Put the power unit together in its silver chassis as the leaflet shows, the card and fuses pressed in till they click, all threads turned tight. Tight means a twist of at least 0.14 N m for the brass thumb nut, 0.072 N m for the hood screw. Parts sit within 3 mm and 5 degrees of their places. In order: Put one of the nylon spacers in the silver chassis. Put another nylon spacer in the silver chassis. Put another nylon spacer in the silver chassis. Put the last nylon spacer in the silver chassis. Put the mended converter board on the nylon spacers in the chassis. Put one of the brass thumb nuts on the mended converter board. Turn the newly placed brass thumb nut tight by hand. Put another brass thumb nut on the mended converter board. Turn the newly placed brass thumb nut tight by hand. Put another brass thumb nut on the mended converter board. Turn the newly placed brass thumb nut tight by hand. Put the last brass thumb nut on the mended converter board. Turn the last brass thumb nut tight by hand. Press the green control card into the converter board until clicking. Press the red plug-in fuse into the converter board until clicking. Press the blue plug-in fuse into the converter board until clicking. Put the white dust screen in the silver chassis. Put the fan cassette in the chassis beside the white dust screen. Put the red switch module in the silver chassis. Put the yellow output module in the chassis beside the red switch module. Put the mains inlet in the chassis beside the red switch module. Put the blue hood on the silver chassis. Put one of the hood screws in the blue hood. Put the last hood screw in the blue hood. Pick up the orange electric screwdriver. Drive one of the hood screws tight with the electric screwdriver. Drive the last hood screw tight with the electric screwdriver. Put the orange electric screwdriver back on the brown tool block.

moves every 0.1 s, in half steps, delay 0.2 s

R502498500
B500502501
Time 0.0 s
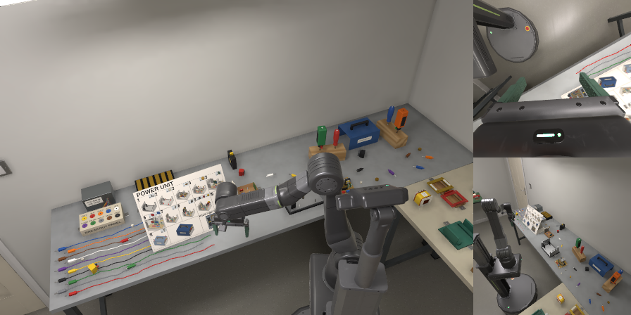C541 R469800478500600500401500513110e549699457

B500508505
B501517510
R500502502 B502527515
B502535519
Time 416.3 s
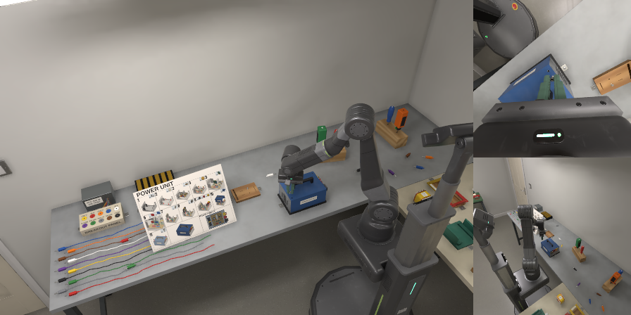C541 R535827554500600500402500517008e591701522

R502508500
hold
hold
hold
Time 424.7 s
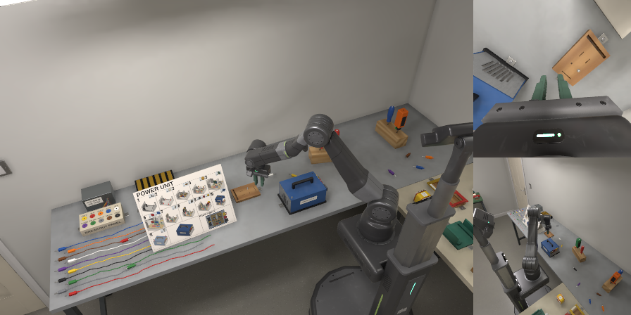C541 R497839582501600499406501535022e559723539

R457526531500478502500
R474528520500486502500
R489524509
R498516502
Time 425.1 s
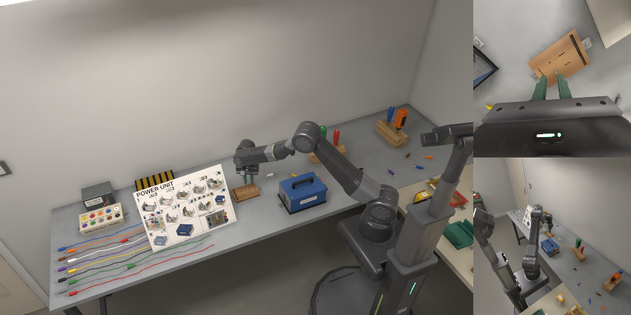C541 R485846591500600499401500515022e549735545

R502508498
R502502498500498500500
hold
hold
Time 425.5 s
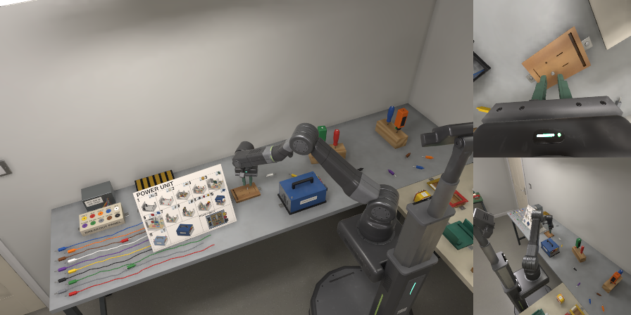C541 R484849592500600500401500513022e547739546

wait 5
R502496496
hold
hold
hold
R502506500500502500496
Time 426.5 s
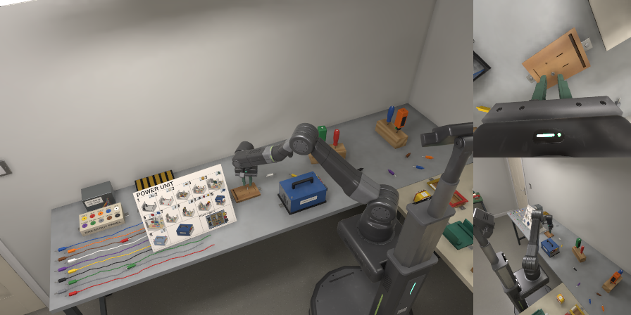C541 R484849591500600500401500513022e547739546

R502516500
R500526498
R500530498
R502524498
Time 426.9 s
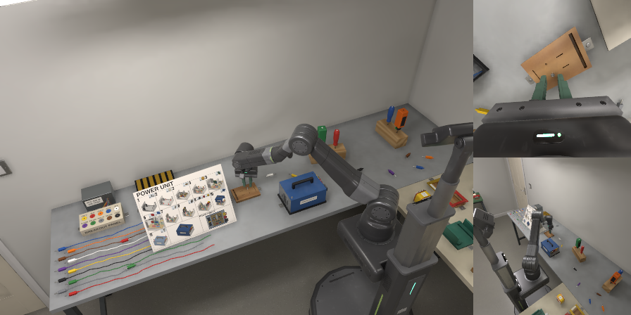C541 R484851591500600500401500513018e546740547

R502516498
R502506498
hold
hold
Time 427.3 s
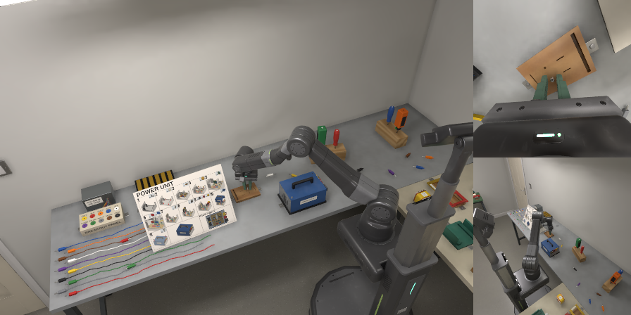C541 R484856591500600500401500513018e544743547

R502498500502500500482
hold
hold
hold
hold
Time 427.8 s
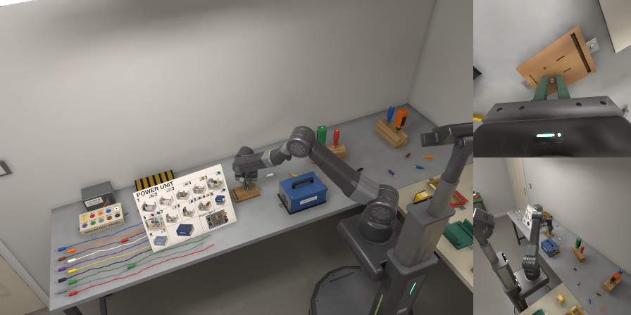C541 R484857591500600500401500513008e544743547

hold
R502486498
R502472498
R504452498
R506438498
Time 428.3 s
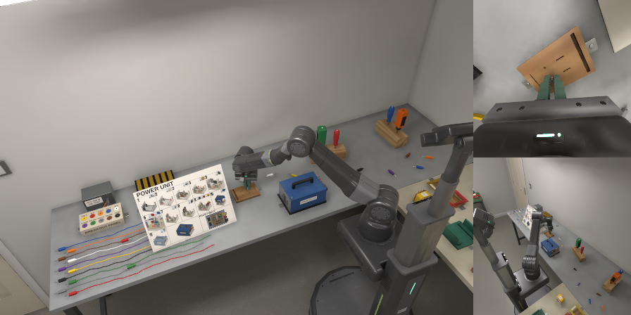C541 R484855591500600500401500513008e545742547

R520434500
R540444501
R572456502
R598464500500502500500
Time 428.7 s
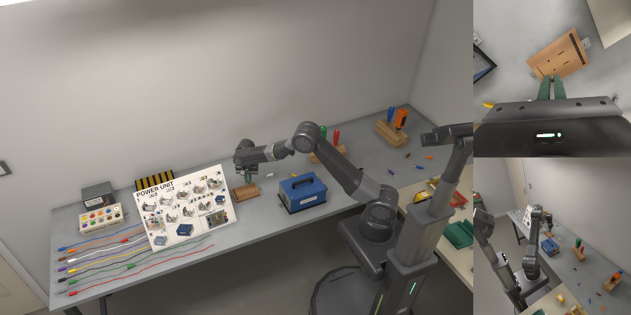C541 R486843591500600501401500513008e549736545

R616466499
R626466500500502500500
R630464502
R630464500498502500500
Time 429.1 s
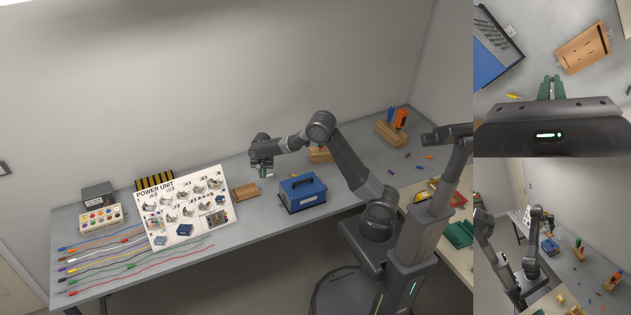C541 R507835591500600501401500514008e562722544

R632468500
R632474500500502498500
R628480502
R622486502500502498500
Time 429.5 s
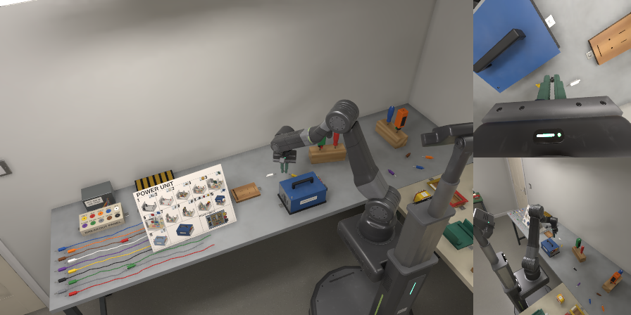C541 R535829592499600500401499516008e581710541

R608490500500504498500
R590494501
R566506501
R546520500
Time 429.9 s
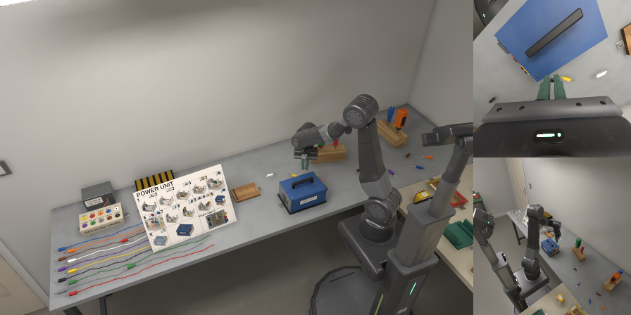C541 R559826592500600500402500518008e596703538

R524522500
R510518499500500500500
R502510500
hold
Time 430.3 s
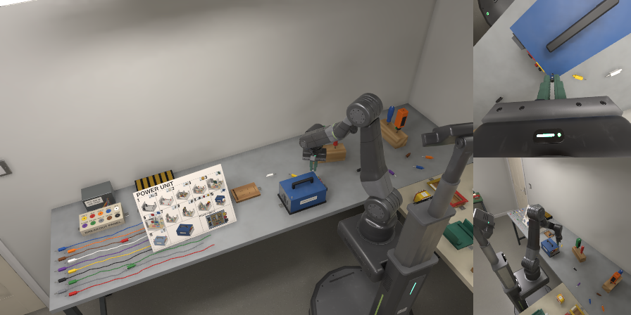C541 R568830592500600500402500518008e599702539

hold
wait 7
R500500498
hold
hold
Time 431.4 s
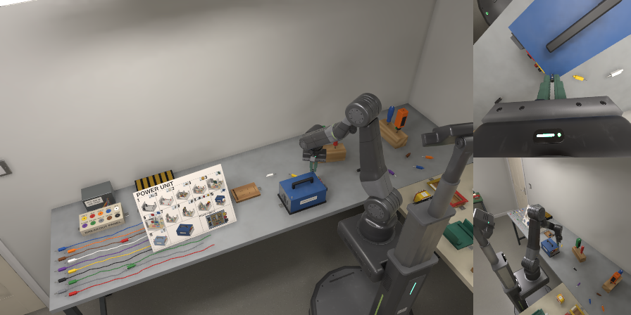C541 R568831592500600500402500518008e598702539

R502500500
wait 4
R502502500
R502506502
R502510500
R500510500
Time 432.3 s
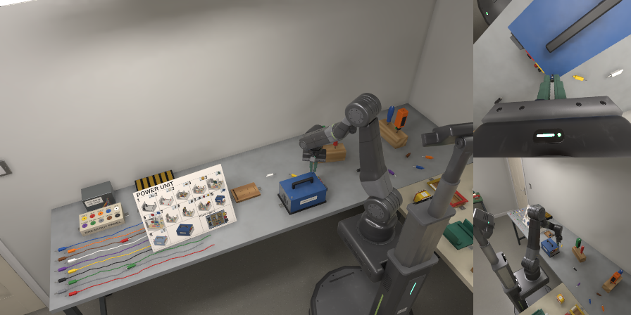C541 R568831593500600500402500518008e598703540

R500508498
hold
R502504498
R502504500
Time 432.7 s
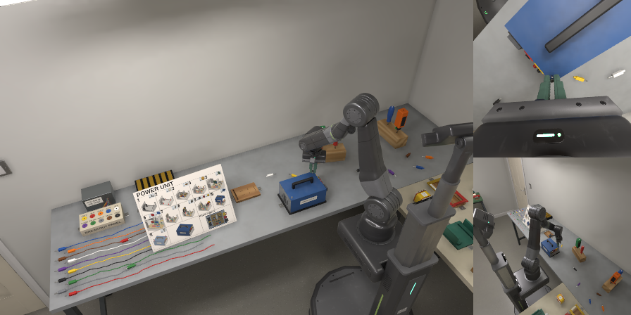C541 R568833593500600500402500518008e597703541

R502506500
R502506500
hold
hold
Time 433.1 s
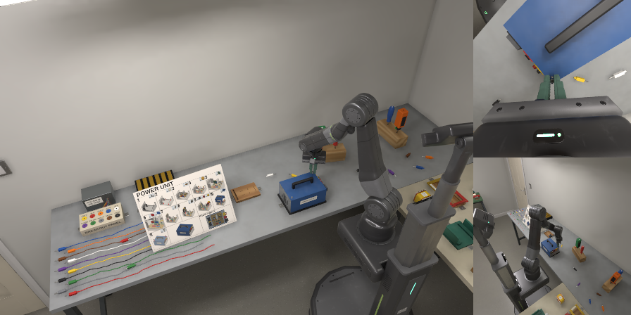C541 R568834593500600500402500518008e596704542

hold
R502504498
R502506498500506500500
R502504500500522500500
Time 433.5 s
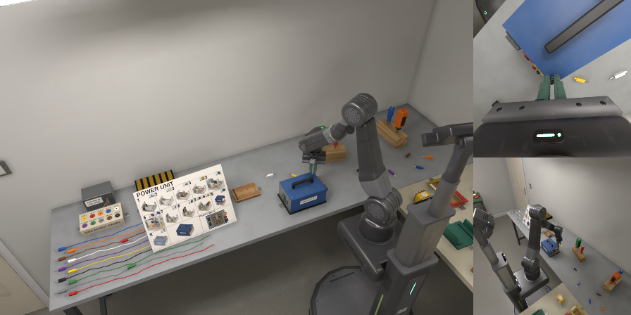C541 R568835593500600500402500518008e596704542

R502502500500542500500
R502502500500558500500
R502502500500568500500
R502502500500572500500
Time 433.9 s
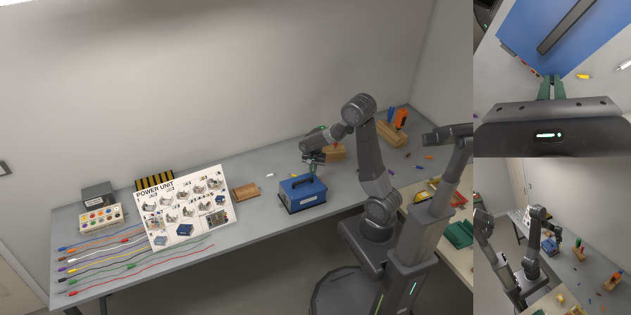C541 R567836593500600500406500533008e595704543

R502502500500570500500
R502502500500560500500
R502502500500546500500
R502502500500526500500
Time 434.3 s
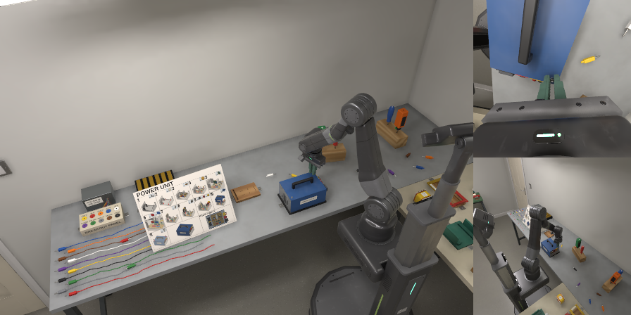C541 R567836593500600500437500578008e595704543

hold
hold
R502502500500500500510
hold
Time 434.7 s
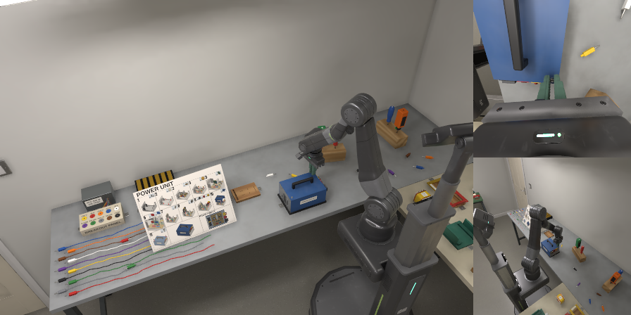C541 R567836593500600500451500587008e595704543

hold
hold
hold
hold
R502498498
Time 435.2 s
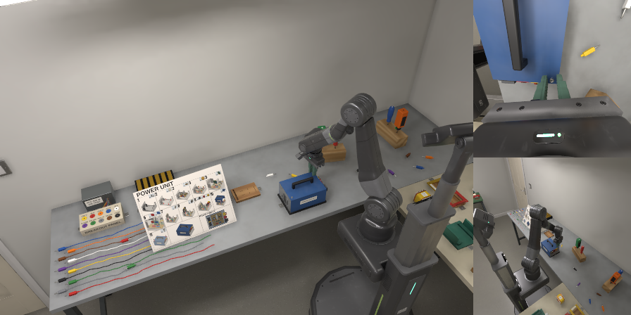C541 R567836593500600500451500587018e595704543

R502490498
R502480500
R502468500
R502462498
R500468498
R500478498
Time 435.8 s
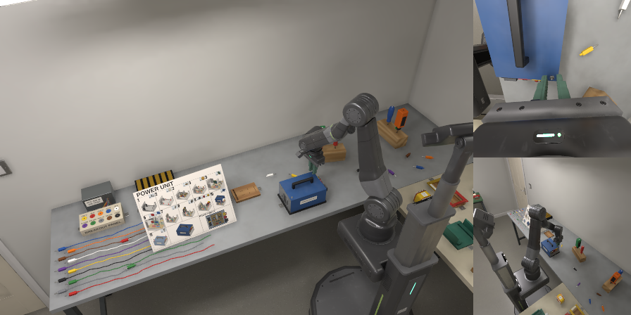C541 R568832593500600500451500587018e597703541

hold
hold
hold
R510496505500498500540
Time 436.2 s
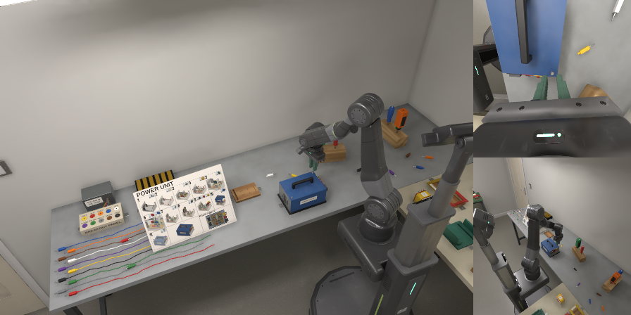C541 R567827593500600500451500587018e600701538

R523494512500494500540
R540488523500488500540
R559484535500482500540
R580480548500476500540
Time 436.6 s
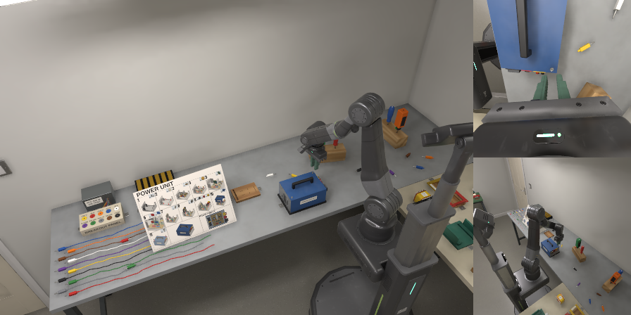C541 R570827595500600500448500585018e601701538

R598476558500470500522
R607472565502466500500
R613470565502466498500
R615470567500466498500
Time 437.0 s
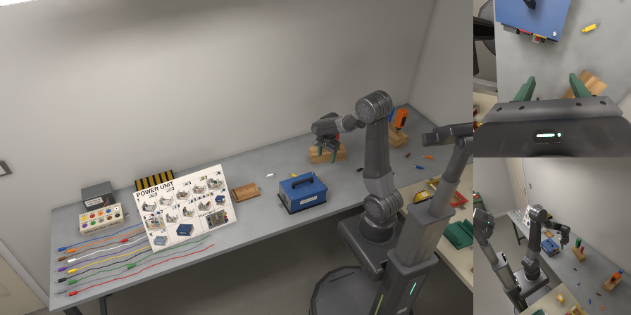C541 R585823604499600500435500576069e608700541

R615472567500466498500
R615472569500464498500
R615470569500464498500
R615470569500466500500
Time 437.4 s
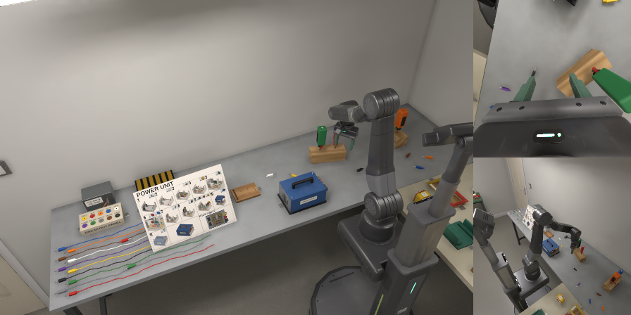C541 R612816620499600500416500555069e616701546

R615470567502466500500
R615470567502464498500
R615470567500464498500
R613472567500466498500
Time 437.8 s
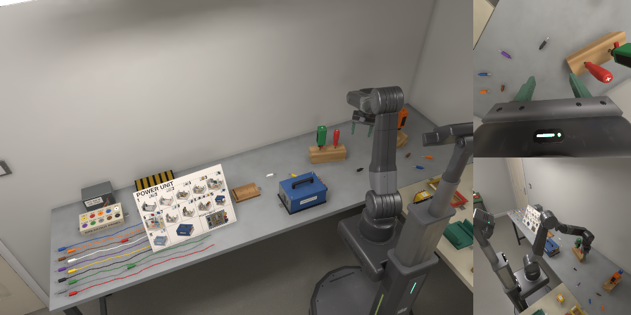C541 R637810635499600500405499531069e624704555

R613472567500466498500
R613470567502464498500
R611470567502464500500
R609474565500466500500
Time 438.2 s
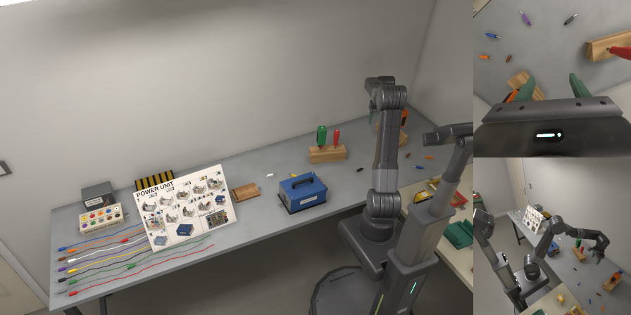C541 R661804650500600499400500506069e633710567

R605480562500468498500
R594486555502472498500
R581490546502476500500
R563494535502480500500
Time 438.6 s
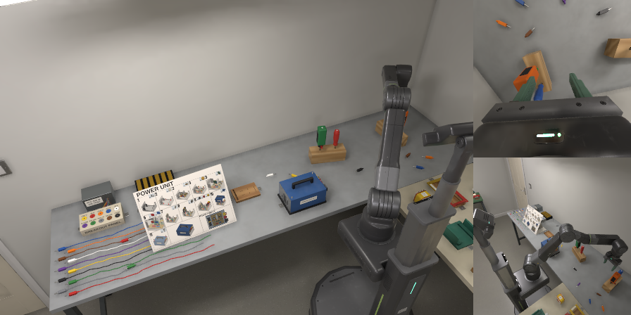C541 R685799664499600499402499481069e644721580

R548496528500484498500
R533496519500490498500
R519496512502494498500
R508496503502496500500
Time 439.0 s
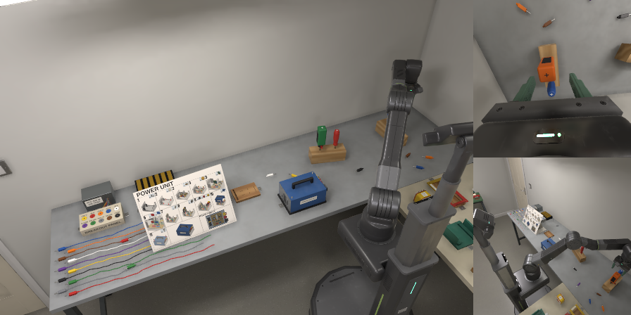C541 R698798672500600499405499468069e653733590

hold
R498500498
hold
hold
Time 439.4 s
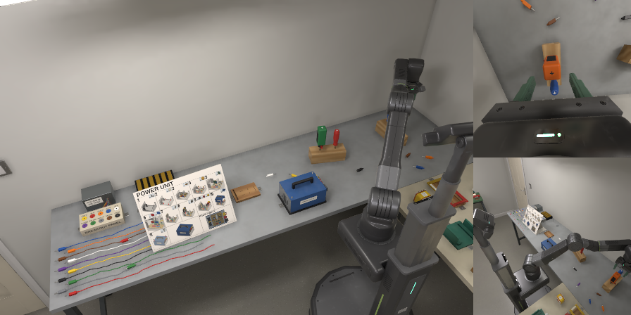C541 R700798673499600500406499465069e655736592

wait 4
R496496496
hold
hold
hold
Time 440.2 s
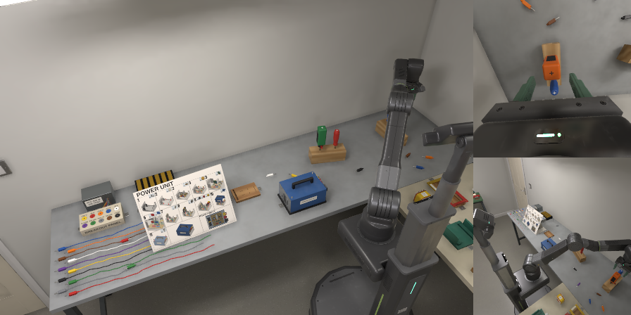C541 R699798673499600500406499466069e655736592

R498508496500502500490
R498520496
R498538496500502498500
R500548496
R498548496
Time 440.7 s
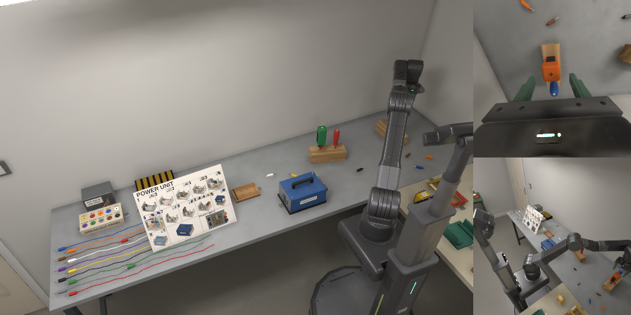C541 R699799673499600500406499466069e654736592

R500540496
R498534496
R498532498
R498526498
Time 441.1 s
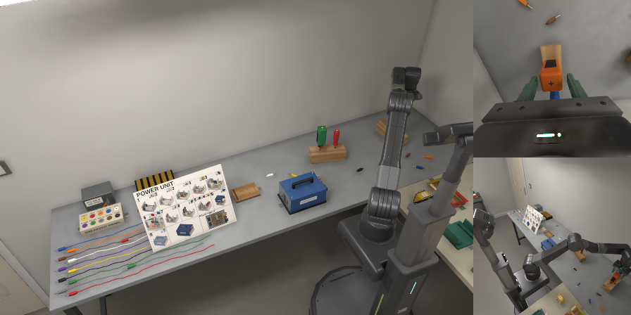C541 R699810673500600500406500467059e655737592

R498518498
R498508496
hold
hold
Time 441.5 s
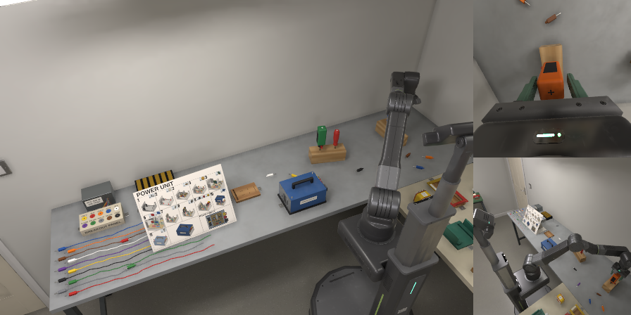C541 R699816673500600500406500467059e655738593

hold
R500498498500500500460
R500498498500500500460
R498498498500500500460
hold
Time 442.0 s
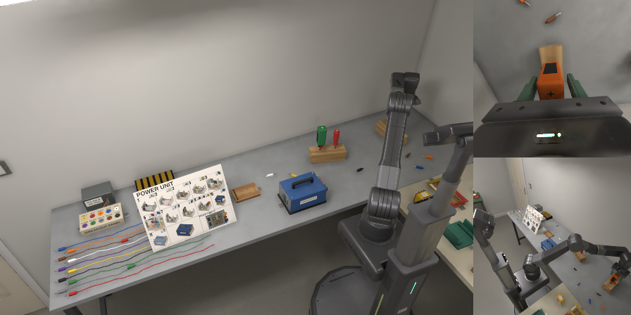C541 R699817673500600500406500467059e655738593

hold
R498498496500500500460
R500498496500500500490
R500498496500500500490
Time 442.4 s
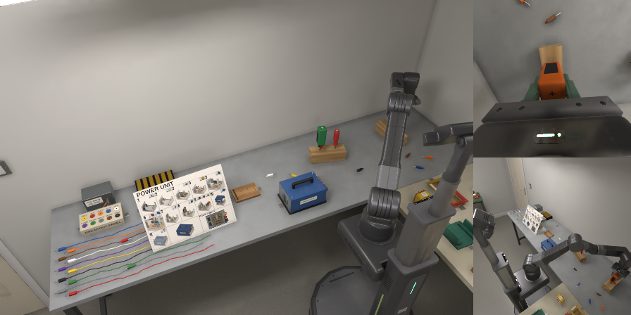C541 R699817673500600500406500467042e655738593

R498498498500500500490
R498498498
hold
hold
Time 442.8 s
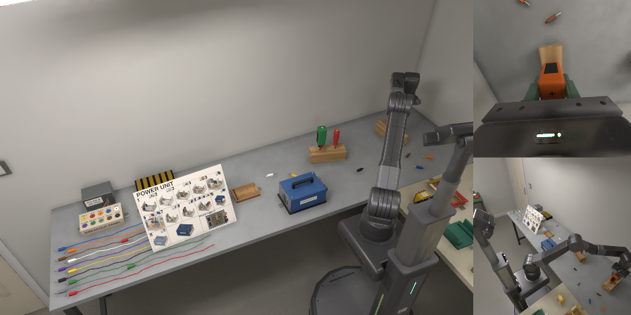C541 R699817673500600500406500467042e655738593

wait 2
R498488496
R498474496
R498448498
R498428498
R498412496
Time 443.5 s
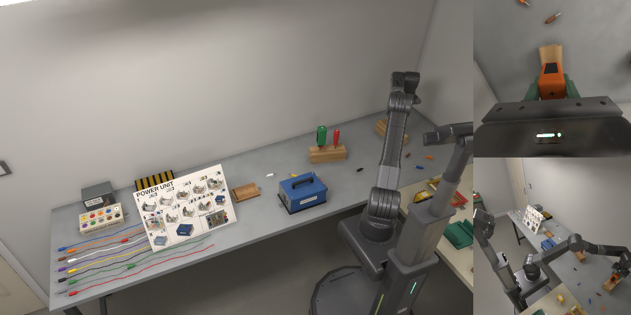C541 R699815673500600500406500467042e655738593

R494414494
R481432484
R464452473
R439470455
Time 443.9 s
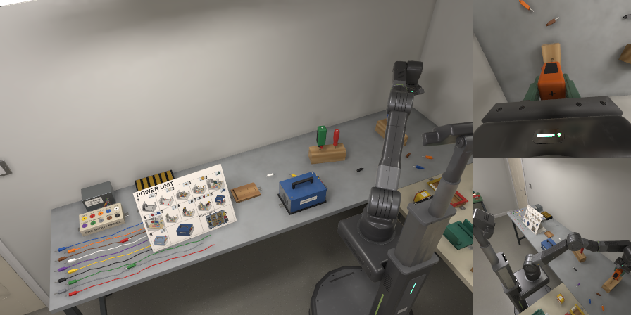C541 R699799672500600500406500467042e654735591

R420480440
R403484426
R394484419
R392484417
